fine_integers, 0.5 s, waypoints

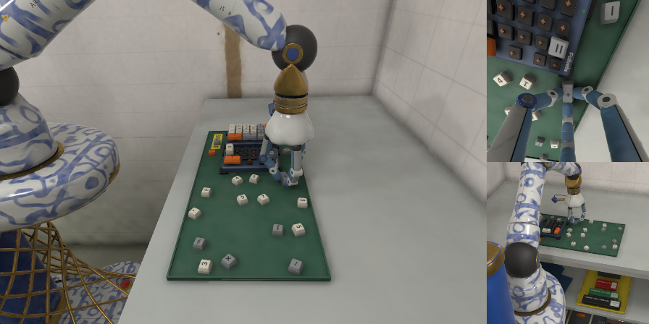R 620 -9 23, 0 -2 -100, 97 -24 0, 17, tips 0 -16 147, 15 9 147, -14 8 147. Base. Camera 554 -497 372, -4 84 -54, 100 3 -3
62040,-934,2296,24704,19255,-195,1725,0,-1631,14690,1471,855,14722,-1444,809,14722,0,0,0

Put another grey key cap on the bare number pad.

62065,-928,2744,24702,19257,-194,0,0,-1272,14530,925,536,14469,-897,482,14468,3,2,0
